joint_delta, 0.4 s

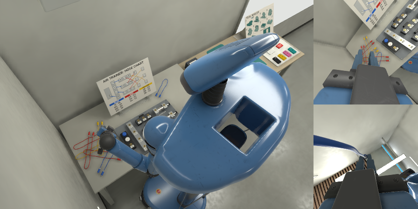R joints 69 -8 81 133 -99 70, 334 -427 368, 69 21 69, -24 97 -6, 12. L joints 31 -3 142 37 -109 -83, 431 282 397, 60 -30 -74, -79 -37 -50, 22. Torso joints 845. Base. Camera -149 500 1586, 36 -39 -85, -70 -72 4

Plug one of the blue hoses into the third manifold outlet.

R451513563594504495488
